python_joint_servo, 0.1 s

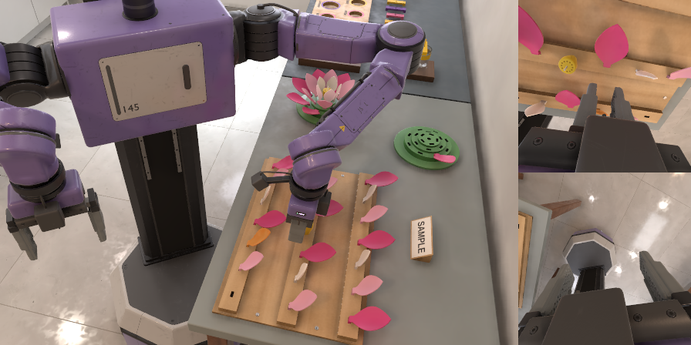R joints 152 47 40 119 -28 -91 76, 421 -212 234, 0 0 -100, 0 -100 0, 94. L joints 96 58 78 119 -57 -97 145, 429 192 93, -4 -6 -100, 83 -56 0, 23. Torso joints 699. Base. Camera 956 -93 840, -66 25 -70, 35 94 1
right.servo_j([2.656, 0.826, 0.702, 2.074, -0.490, -1.592, 1.335])
right.gripper.move(0.094)
left.servo_j([1.684, 1.018, 1.364, 2.075, -0.990, -1.697, 2.533])
left.gripper.move(0.023)
torso.move(0.699)
base.move(0.000, 0.000, 0.000)

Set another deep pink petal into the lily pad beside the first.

left.servo_j([1.676, 1.017, 1.362, 2.074, -1.003, -1.687, 2.529])
